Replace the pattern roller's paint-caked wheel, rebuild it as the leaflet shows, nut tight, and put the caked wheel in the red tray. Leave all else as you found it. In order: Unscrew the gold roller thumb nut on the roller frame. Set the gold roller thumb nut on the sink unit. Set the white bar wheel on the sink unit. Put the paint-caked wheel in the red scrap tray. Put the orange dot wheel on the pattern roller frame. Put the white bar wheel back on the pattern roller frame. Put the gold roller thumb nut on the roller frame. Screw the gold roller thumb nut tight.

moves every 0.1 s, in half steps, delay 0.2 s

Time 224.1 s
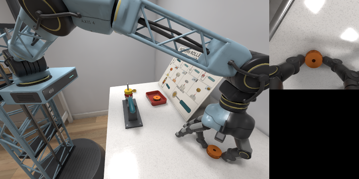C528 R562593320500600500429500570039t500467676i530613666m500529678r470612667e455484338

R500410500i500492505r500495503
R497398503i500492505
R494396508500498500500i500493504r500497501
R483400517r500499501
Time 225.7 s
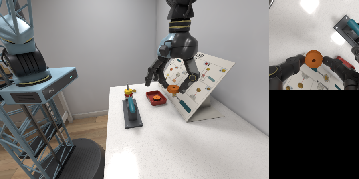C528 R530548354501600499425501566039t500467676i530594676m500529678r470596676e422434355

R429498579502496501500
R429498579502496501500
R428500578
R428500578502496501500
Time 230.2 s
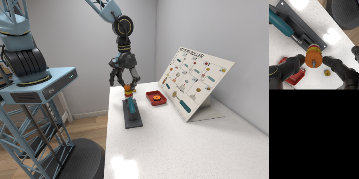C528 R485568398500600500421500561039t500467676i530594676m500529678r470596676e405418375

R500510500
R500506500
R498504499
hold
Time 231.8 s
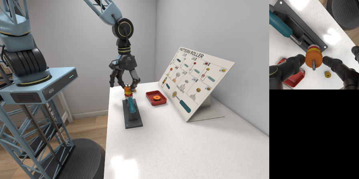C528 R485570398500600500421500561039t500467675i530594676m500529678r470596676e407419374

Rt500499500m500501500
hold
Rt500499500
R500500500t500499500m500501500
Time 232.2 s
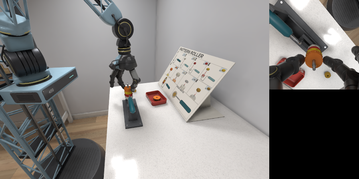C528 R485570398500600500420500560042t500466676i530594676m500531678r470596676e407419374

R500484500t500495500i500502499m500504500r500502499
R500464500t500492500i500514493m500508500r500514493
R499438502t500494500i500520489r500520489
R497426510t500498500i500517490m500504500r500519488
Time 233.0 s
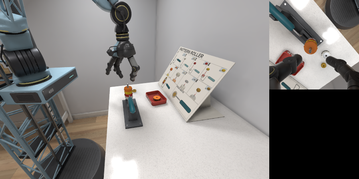C528 R484555404501600500420500561056t500460676i530618662m500539678r470619662e397414380

R489554569i500503498r500503497
R493576546r500504496
R497588526
R498584512500502500500r500505496
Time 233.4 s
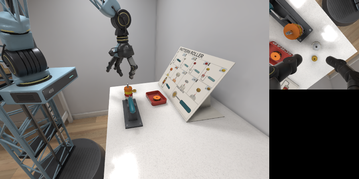C528 R481563421500600500420500561055t500460676i530624657m500539678r470621660e402415384

R499568504
R499548502r500503497
R498524499501500498500
hold
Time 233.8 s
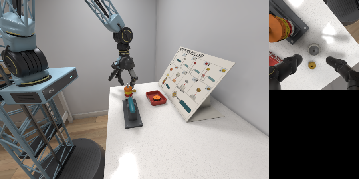C528 R481579423499600500421500561055t500460676i530625657m500539678r470625657e416422384

hold
hold
R499516502
R499534502
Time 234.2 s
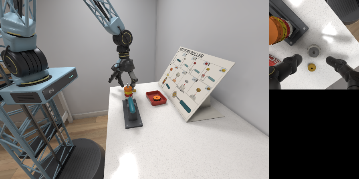C528 R481581423500600500421500561055t500460676i530625657m500539678r470625657e418423383

R502546501
R501550498
R500542500
R500528500
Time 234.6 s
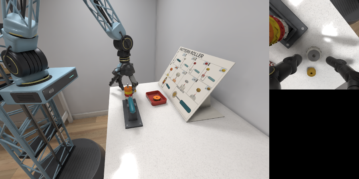C528 R481588423500600500421500561055t500460676i530625657m500539678r470625657e423426384

R498512499
hold
hold
hold
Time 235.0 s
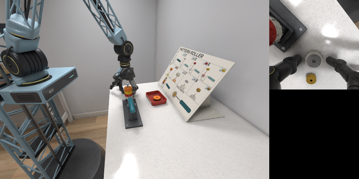C528 R481594423500600500421500561055t500460676i530625657m500539678r470625657e429429384

Rt500503500m500497500
R499498502t500504500m500495500
Rt500504500
Rt500504500m500495500
Rt500504500m500495500
Rt500504500m500495500
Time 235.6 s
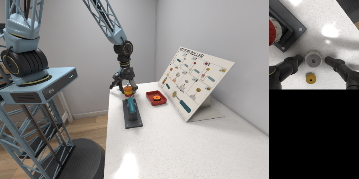C528 R481593423500600500421500561049t500463676i530625657m500535678r470625657e428429385

Rt500504500m500495500
Rt500500501m500499500
Rt500504499i500498502m500493498r500497502
Rt500508498i500494505m500486496r500493506
Rt500512496i500493506m500482494r500493506
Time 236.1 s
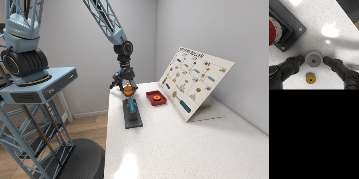C528 R481593423500600500421500561041t500466676i530625657m500530678r470625657e428429385

R500496500t500511497i500492506r500492506
R500480500t500512497i500492506m500483495r500492506
R500460500i500492506r500492506
R498434499i500492505r500492505
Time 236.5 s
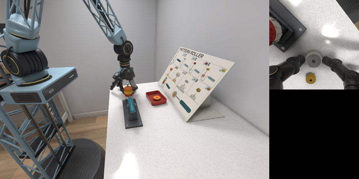C528 R481593423500600500421500561038t500467675i530618663m500529678r470618663e428429385

R500414500i500492505r500492505
R501400498i500492505r500492505
R501396498i500492505r500492505
R502394494i500492504r500492504
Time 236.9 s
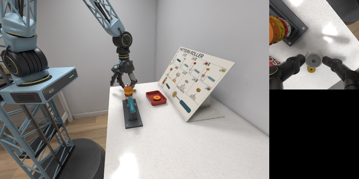C528 R481580423500600500421500561038t500467675i530608670m500529678r470608669e418422384

R503396487
R508410468r500495502
R515428448i500496501r500496502
R521458424
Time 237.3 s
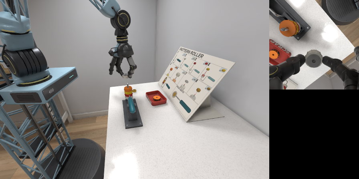C528 R481558422501600500421501561038t500467675i530598675m500529678r470598675e400414385

R523486413
R521500424
R514502446
R506500474
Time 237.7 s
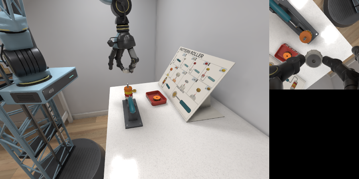C528 R485548408500600500421500561038t500467675i530594676m500529678r470595676e393412384

hold
hold
hold
hold
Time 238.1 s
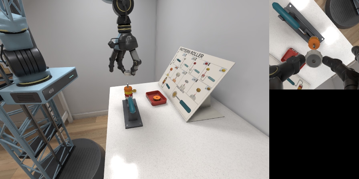C528 R487548400500600500421500561038t500467675i530594676m500529678r470594676e394413381

hold
R497510495
R492520491
R491532490
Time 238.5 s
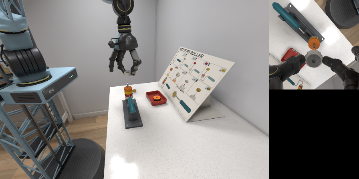C528 R487548400500600500421500561038t500467675i530594676m500529678r470594676e394413381

R492536491
R495532493
R498524496
R498512499
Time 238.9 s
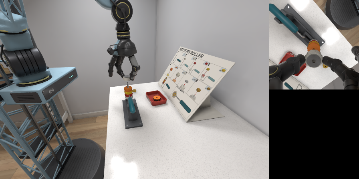C528 R485555398500600500421500561038t500467675i530594676m500529678r470594676e396414379

hold
hold
R500500500
R500506500
R499510502
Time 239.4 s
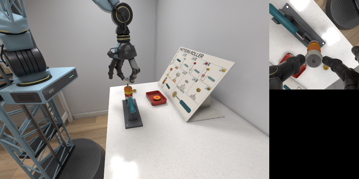C528 R485558398500600500421500561038t500467675i530594676m500529678r470594676e398415378

R497510500
R497510500
R500512500
R502512501
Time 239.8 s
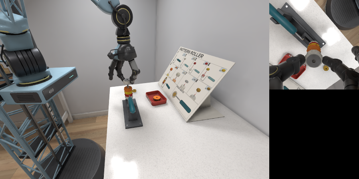C528 R485559398500600500421500561038t500467675i530594676m500529678r470594676e399415378

R500510500
R500510500
R500510500
R500512500
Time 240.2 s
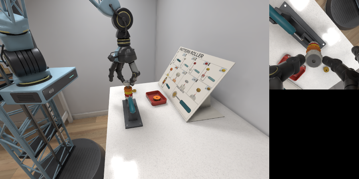C528 R485562398500600500421500561038t500467675i530594676m500529678r470594676e401416377

R498512499
R498510499
R500510500
R500512500
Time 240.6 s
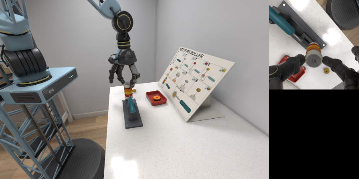C528 R485564398500600500421500561038t500467675i530594676m500529678r470594676e403417376

R500510500
hold
hold
R500500500
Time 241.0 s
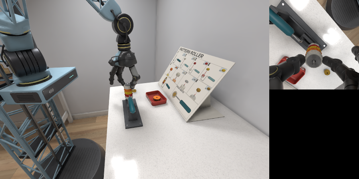C528 R485566398500600500421500561038t500468675i530594676m500529678r470594676e404417376

hold
hold
hold
R500500500
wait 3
Rm500484495
R500502500500498500500t500505499m500492498
R499504502t500499500m500500501
R499504502500498500500m500501500
Rt500499500
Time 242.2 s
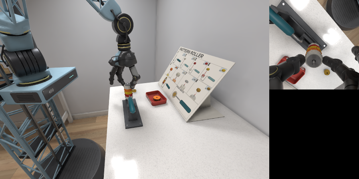C528 R485566398500600500420500561039t500467675i530594676m500529678r470594676e404418375

R500502500t500499500m500501499
R500496500t500498500i500502499m500502500r500502499
R500480500t500495500i500506498m500506500r500506497
R500460503t500495500i500515492r500516491
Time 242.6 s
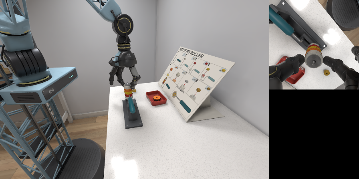C528 R485567398500600500420500560042t500466675i530594676m500531678r470594676e404418375

R504446524500496500500t500497500i500517491m500504500r500517490
R509446549500490500500i500516490r500516490
R517464579500484500500i500514490r500514491
R517488598500482500500i500512491r500511492
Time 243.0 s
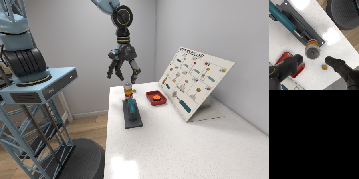C528 R485558402500600500419500558052t500461675i530610668m500536678r470609668e400415378

R519506605500480500500r500508493
R518522601500480500500i500505496r500505496
R515548585502480501500
R513576566502478501500
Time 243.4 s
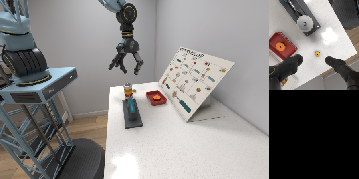C528 R489556422500600499412500547052t500461675i530624658m500536678r470622659e404416382

R508592540501480498500
R503594521501484498500
R499576507501490498500
R500556500
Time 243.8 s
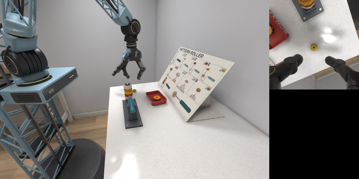C528 R491572434499600500406500533052t500461675i530625657m500537678r470625657e421424384

R498528499
hold
hold
hold
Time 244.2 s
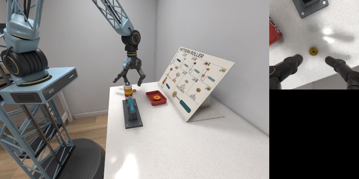C528 R491582435500600500405500530052t500461675i530625657m500537678r470625657e430430384

R501516498t500501500m500499500
R501532498t500504500m500495500
R501544498
R500546500t500501500m500499500
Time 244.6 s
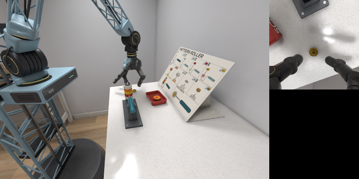C528 R491584435500600500405500530051t500462675i530625657m500536678r470625657e430430384

R498538499t500504500i500499501m500495499r500499501
R500526500t500501500i500500499m500499500r500500499
R500512497m500497500r500499500
R500504500t500506499i500498502m500491498r500498502
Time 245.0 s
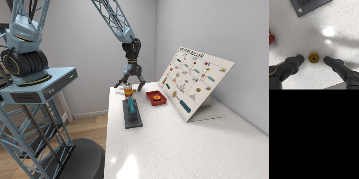C528 R491593435500600500405500530043t500465675i530624657m500531677r470625657e436435385

Rt500500501i500503497m500501501r500503497
Ri500503497r500503497
Rt500500501i500504496m500501501r500504496
R499500502t500504500m500496500
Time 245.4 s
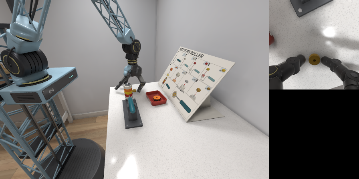C528 R492594435500600500405500530037t500467675i530621660m500528677r470621660e437435386

R499500502
Rt500505500m500496500
R497500500t500505500m500496500
Rt500505500m500496500
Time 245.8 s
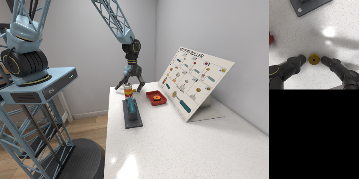C528 R491594435500600500405500530033t500469676i530620661m500526678r470620661e437435386

Rt500505500m500496500
Rt500505500m500496500
Rt500501500m500499500
Rt500504499i500503497m500493498r500503497
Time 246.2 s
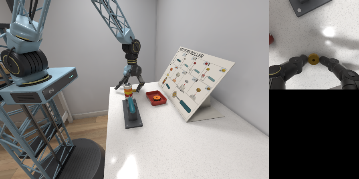C528 R491594435500600500405500530025t500474676i530620661m500522678r470620661e437435386

Rt500508497i500499500m500487495r500499500
Rt500511496i500496504m500483493r500495504
R500498500t500511496i500494504m500484494r500494505
R500482500t500512496i500495504m500483494r500495503
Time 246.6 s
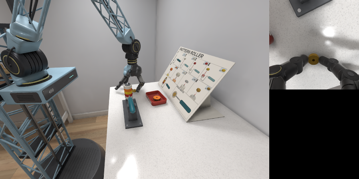C528 R491594435500600500405500530022t500475676i530617664m500520677r470617664e437435386

R500458500i500493505r500496502
R500428500500496500500i500492505r500497502
R500408497500490500500i500495503r500492505
R499396494500482500500i500497502r500492505
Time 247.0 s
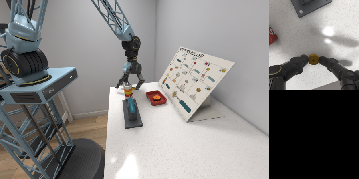C528 R491588435500600500405500530022t500475676i530610669m500520677r470609669e434433385

R497392487500476500500i500496502r500495503
R495394472500474503500r500497501
R492404454500474503500
R488430430502476501500i500497501r500497501e423468486
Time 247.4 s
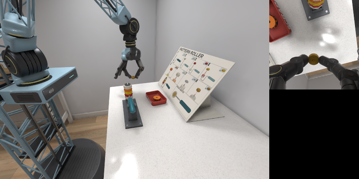C528 R491565433501600500401501516022t500475676i530604673m500520677r470603673e420424381

R483454411500476500500i500496502r500496502
R481478401500476500500i500496502r500495502
R482492399499476502500i500496502
R484500416499484502500e471498463
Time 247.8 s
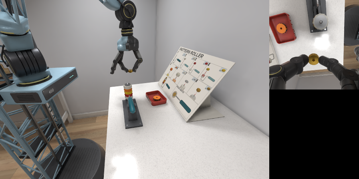C528 R488552417501600500400501498022t500475676i530599675m500520677r470599675e403417378

R487500440499492502500e481504461
R493500468e492504472
R499500489e498502490
R500500500500500500500
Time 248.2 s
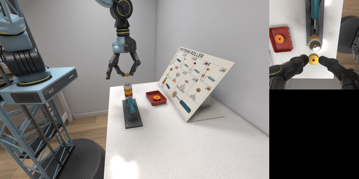C528 R485552401500600500401500487022t500475676i530596676m500520677r470595676e396416370

hold
hold
hold
R501512490e509508479
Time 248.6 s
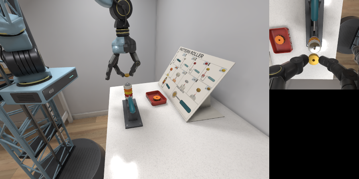C528 R484552401500600500401500487022t500475676i530596676m500520677r470595676e395416369

R500522482e515516460
R501528480e517518464
R499526492
R498516499
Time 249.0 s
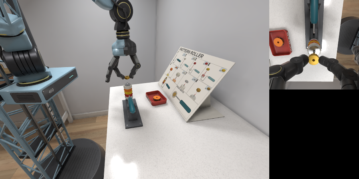C528 R485555398500600500401500487022t500475676i530596676m500520677r470595676e397418365

R500506500
hold
hold
R499500502
